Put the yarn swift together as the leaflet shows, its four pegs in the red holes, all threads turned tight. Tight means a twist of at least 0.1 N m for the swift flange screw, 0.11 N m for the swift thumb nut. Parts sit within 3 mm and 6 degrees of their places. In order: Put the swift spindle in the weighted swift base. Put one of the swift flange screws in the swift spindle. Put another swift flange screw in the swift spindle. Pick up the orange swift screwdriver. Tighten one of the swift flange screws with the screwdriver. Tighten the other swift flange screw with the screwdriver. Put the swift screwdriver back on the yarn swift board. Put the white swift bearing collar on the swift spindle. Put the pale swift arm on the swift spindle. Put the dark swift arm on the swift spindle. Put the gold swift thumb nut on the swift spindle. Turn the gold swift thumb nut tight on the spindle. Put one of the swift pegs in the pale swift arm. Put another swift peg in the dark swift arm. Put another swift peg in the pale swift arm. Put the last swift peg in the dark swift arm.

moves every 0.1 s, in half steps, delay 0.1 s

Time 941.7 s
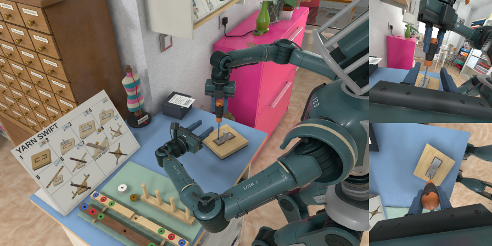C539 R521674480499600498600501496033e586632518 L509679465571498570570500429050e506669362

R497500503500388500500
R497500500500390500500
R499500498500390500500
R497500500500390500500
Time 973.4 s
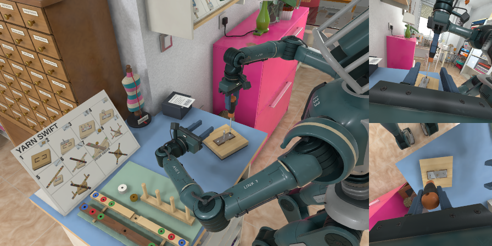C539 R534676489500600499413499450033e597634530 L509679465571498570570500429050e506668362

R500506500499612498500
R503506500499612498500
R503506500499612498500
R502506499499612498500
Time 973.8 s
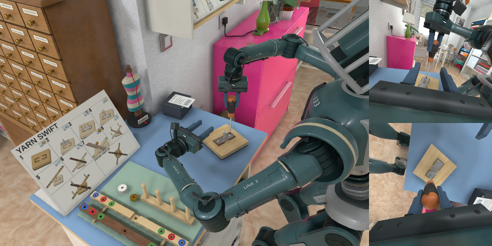C539 R534676490499600499404499529033e598632530 L509679465571498570570500429050e506669362

R502506499499612498500
R502506499499612498500
R502506499499610498500
R502506499499612498500
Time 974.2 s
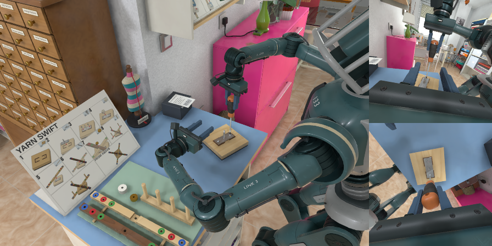C539 R534676490499600500456500590033e598631530 L509679465571498570570500429050e506669362

R500506497499612498500
R500506497499612498500
R500506497499612498500
R502506499499612498500
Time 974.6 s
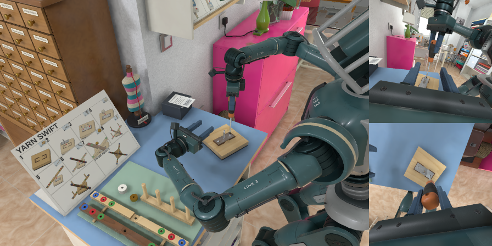C539 R535676490499600500536500593033e598630530 L509679465571498570570500429050e506669362

R500506497500610500500
R499506498500612500500
R499506498500612500500
R500506500498612501500
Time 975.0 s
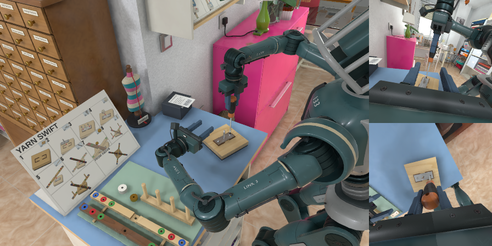C539 R535676489500600501592500538033e598628530 L509679465571498570570500429050e506669362

R500506500498610501500
R499506498500612500500
R497506500500612500500
R497504500500606500500
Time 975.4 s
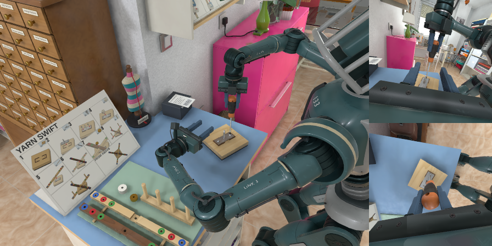C539 R535676489500600500591500459033e598626529 L509679465571498570570500429050e506669362

R498496501500568500500
R500488500500518500500
R500488500500458500500
R500494500500414500500
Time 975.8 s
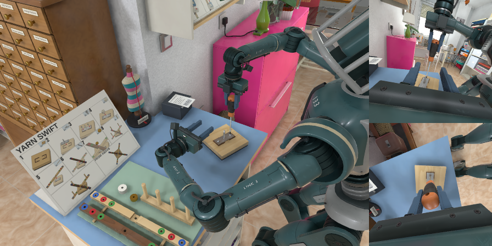C539 R534675489500600500583500445033e598625529 L509679465571498570570500429050e506669362

R500500500500394500500
R502500499498388501500
R503500500500388503500
R501498502501390502500
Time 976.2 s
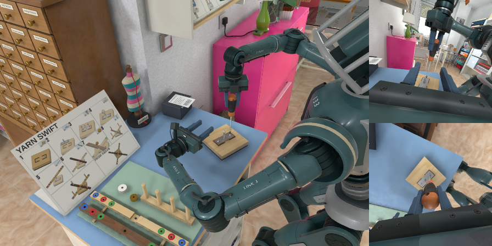C539 R535675489499600500598501521033e598628530 L509679465571498570570500429050e506669362

R500500500500390500500
R500500500500390500500
R498500501500388500500
R498498501501388502500
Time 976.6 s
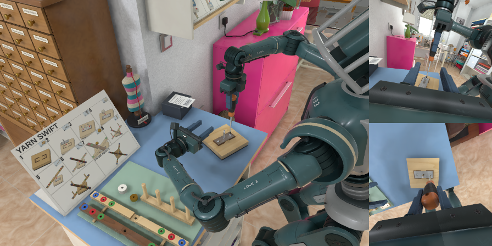C539 R535675489499600500552500585033e598629530 L509679465571498570570500429050e506669362

R500500500500388500500
R501500502500390500500
R498500501498390501500
R498500501498390501500
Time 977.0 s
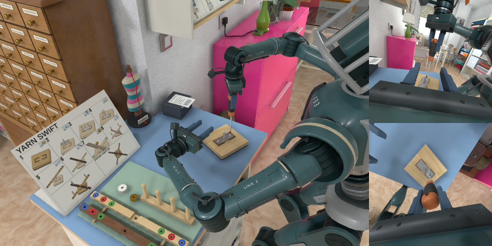C539 R534675490499600499473501596033e598631530 L509679465571498570570500429050e506669362

R500500500500390500500
R500500500500390500500
R499500498500388500500
R499500498500390500500
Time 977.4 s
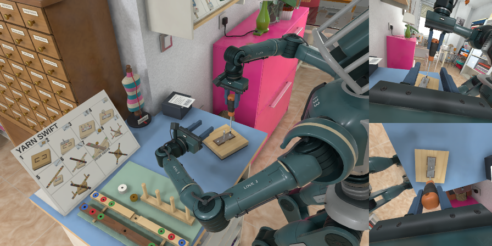C539 R534675490500600499411500546033e597633530 L509679465571498570570500429050e506669362

R499500498500390500500
R500498500500388500500
R500498500498388501500
R500500500498388501500
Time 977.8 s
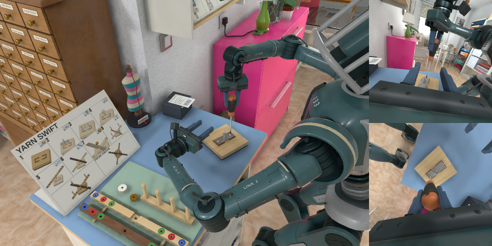C539 R534675490500600498406500467033e597634530 L509679465571498570570500429050e506669362

R500500500501388502500
R499500498501396502500
R500500497500436500500
R500500500500476500500
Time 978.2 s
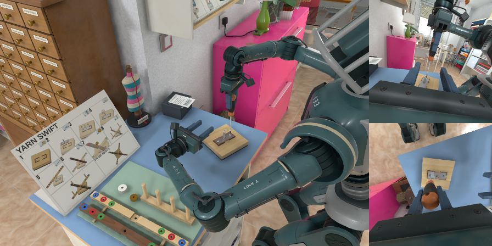C539 R534675489500600499446499416033e596635530 L509679465571498570570500429050e506669362

hold
hold
R502508499
R502516499500508500500
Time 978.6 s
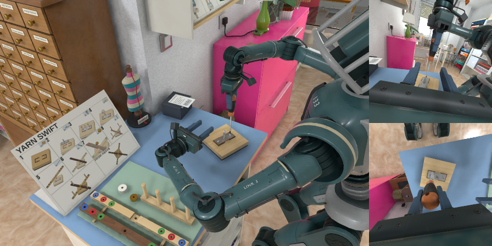C539 R534675489500600499449499414033e596635530 L509679465571498570570500429050e506669362

R503514500499544498500
R501506502500586497500
R500506500500608497500
R502506499502610499500e499492498
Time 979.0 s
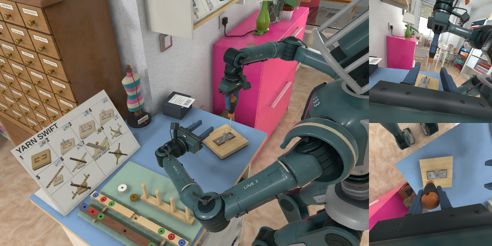C539 R534676489500600499419499441033e597635530 L509679465571498570570500429050e506668362

R502506499502612499500
R501506502500612497500
R501506502499612498500
R503506500499614498500
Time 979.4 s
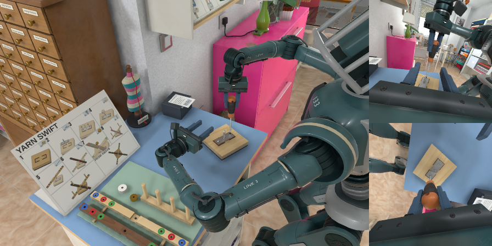C539 R534676489499600499402500519033e597634530 L509679465571498570570500429050e506668362

R502506499500614497500
R502506499500610497500
R502506499500612497500
R502506499499614498500
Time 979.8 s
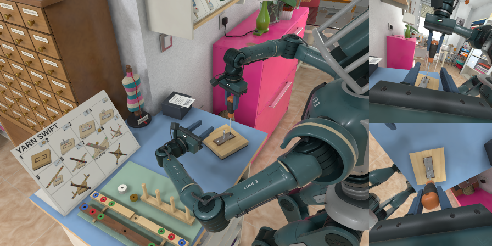C539 R534676489499600500456500590033e597633530 L509679465571498570570500429050e506669362

R502506499499612498500
R502506499499610498500
R502506499499612498500
R502506499499614498500
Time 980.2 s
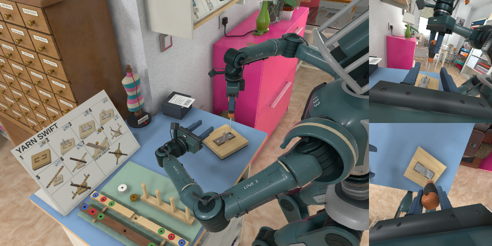C539 R534676490500600500535500594033e597631530 L509679465571498570570500429050e506668362

R502506499499612498500
R499506498499612498500e502486499
R499506498499612498500
R500506497499614498500
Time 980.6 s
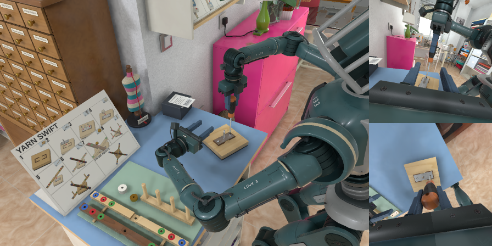C539 R534676490500600500588500548033e597630530 L509679465571498570570500429050e506668362

R502506499500612500500
R502506499500612500500
R500506500499612498500
R500504500499604498500
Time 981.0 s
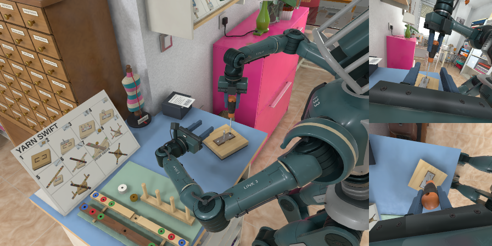C539 R535676489500600500595500468033e598627530 L509679465571498570570500429050e506668362

R500496500500566500500
R500488500500518500500
R500488500500460500500
R500494500500414500500
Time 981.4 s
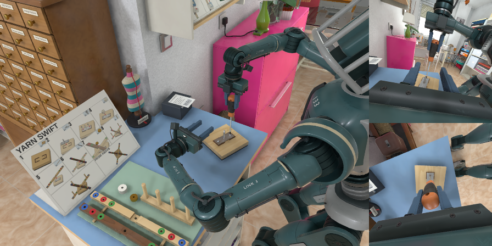C539 R534675489500600500583499444033e598626529 L509679465571498570570500429050e506669362

R499500498500392500500
R499500498500390500500
R500498500500392500500
R500498500498390501500
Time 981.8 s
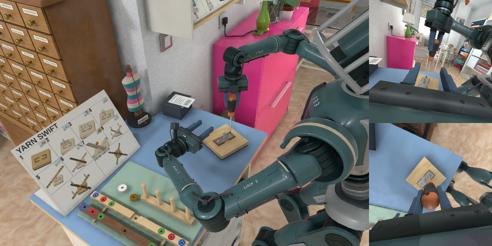C539 R534675489501600500598499521033e597628529 L509679465571498570570500429050e506668362

R500500500498390501500
R498500501500390500500
R498500501500388500500
R500500500498388501500
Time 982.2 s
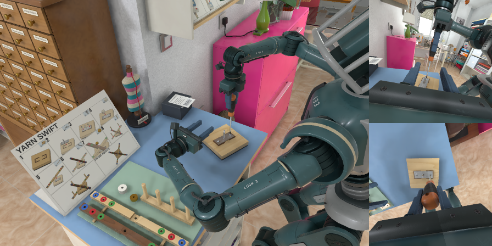C539 R534675489500600500552500586033e597630529 L509679465571498570570500429050e506668362

R502500499498390501500
R500500500500390500500
R499500498500388500500
R499500498498388501500
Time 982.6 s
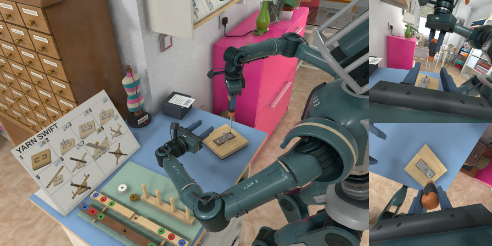C539 R534675489500600500483500599033e597631530 L509679465571498570570500429050e506668362

R500500500498390501500
R501500502500390500500
R502498499500388500500
R500498497500388500500
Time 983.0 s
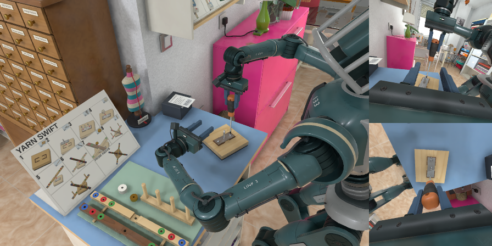C539 R534675489500600499411500546033e597633530 L509679465571498570570500429050e506668362

R500500500498390501500
R500500500498390501500
R500500500500390500500
R500500500500390500500
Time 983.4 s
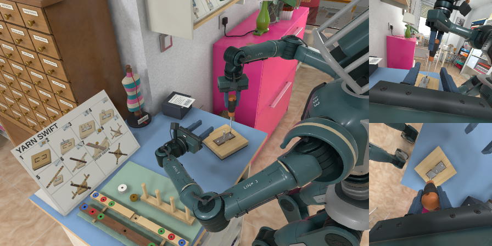C539 R534675489500600499406500467033e597634530 L509679465571498570570500429050e506668362

R500500500500390500500
R501500502500396500500
R500500500500434500500
R500500500500474500500
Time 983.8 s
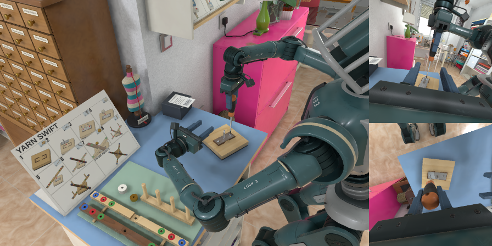C539 R534675489500600499448500415033e596635530 L509679465571498570570500429050e506668362

hold
hold
R500508500
R500514500500508500500
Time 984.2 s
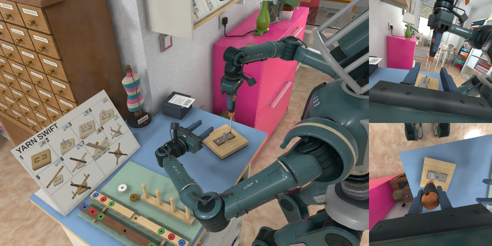C539 R534675489500600499449500414033e596635530 L509679465571498570570500429050e506668362

R500512500500544500500
R500506500499586498500
R500504500500608497500
R500504500500610497500
